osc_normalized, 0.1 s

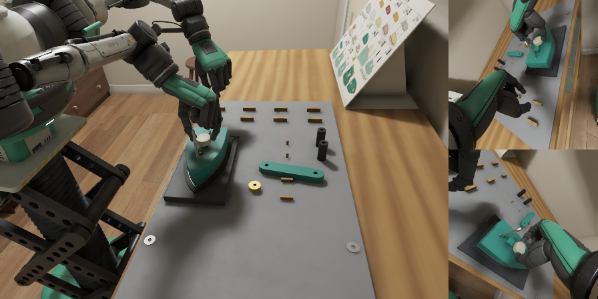R 448 9 92, 2 -21 -98, 99 10 0, 16, tips 15 25 124, 15 67 125, 7 45 63, -10 42 56, -22 42 51. L 427 199 90, 0 0 -100, -68 73 0, 13, tips 15 -28 125, 15 -66 126, 7 -44 73, -9 -40 66, -21 -39 59. Base. Camera 615 -492 442, -19 78 -60, 98 18 -9

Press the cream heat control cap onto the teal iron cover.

[-0.001, -0.003, -0.017, 0.000, 0.000, 0.000, 1.00, 0.000, 0.000, 0.000, 0.000, 0.000, 0.000, 0.000, 0.000, 0.000, 0.000, 0.000, 0.000, 0.000, 0.000, 0.000, 0.000, 0.000, 0.000, 0.000, 0.000, 0.000, 0.74, 0.000, 0.000, 0.000, 0.000, 0.000, 0.000, 0.000, 0.000, 0.000, 0.000, 0.000, 0.000, 0.000, 0.000, 0.000, 0.000, 0.000, 0.000]
